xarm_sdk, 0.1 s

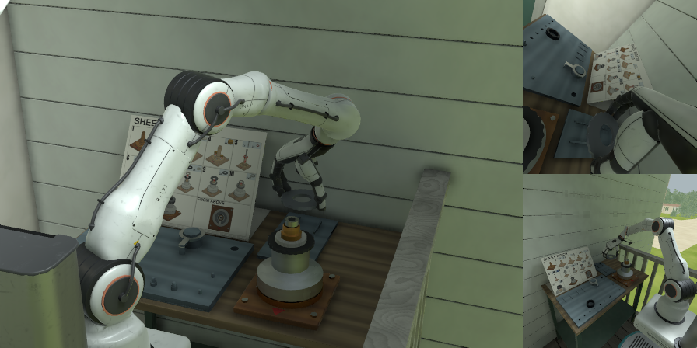R 708 -180 178, 20 -10 -98, 44 90 0, 102, tips 21 1 177, 34 124 178, 9 125 178, -14 59 81, -31 59 73. Base. Camera -803 -580 952, 86 29 -42, 32 -95 1
arm.set_servo_cartesian([707.6, -179.8, 178.3, -179.8, 12.8, 154.2])
arm.set_gripper_position(635)
arm.move_thumb(21.1, 1.1, 176.7)
arm.move_index(33.8, 123.9, 178.0)
arm.move_middle(8.7, 124.7, 177.9)
arm.move_ring(-14.3, 58.7, 81.0)
arm.move_little(-30.8, 58.6, 73.2)
base.move(0.0, 0.0, 0.0)

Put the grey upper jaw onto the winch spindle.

arm.set_servo_cartesian([654.2, -187.4, 213.2, -179.9, 11.6, 153.7])
arm.set_gripper_position(542)
arm.move_thumb(22.1, 20.1, 177.7)
arm.move_index(32.9, 112.4, 178.0)
arm.move_middle(8.3, 117.2, 176.5)
arm.move_ring(-14.2, 60.7, 79.3)
arm.move_little(-30.7, 59.5, 72.5)
base.move(-0.1, 0.1, 0.0)
